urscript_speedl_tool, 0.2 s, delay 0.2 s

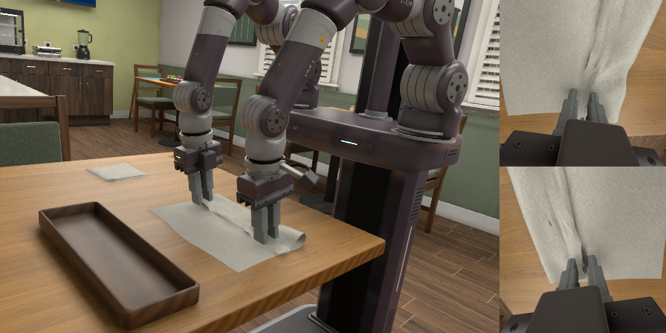R -75 304 828, 14 98 11, -74 18 -64, 18. L 63 305 669, 13 98 13, 74 -19 65, 18. Base. Camera 332, 3 26 96, 99 -10 0

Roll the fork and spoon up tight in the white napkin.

speedl(in_tool([-0.045, -0.081, -0.054, -0.09, 0.87, -0.06]), a=5) # right
rq_move(118) # right
speedl(in_tool([-0.043, 0.083, -0.053, 0.12, 0.82, 0.06]), a=5) # left
rq_move(117) # left
set_base([0.000, 0.000, 0.00])
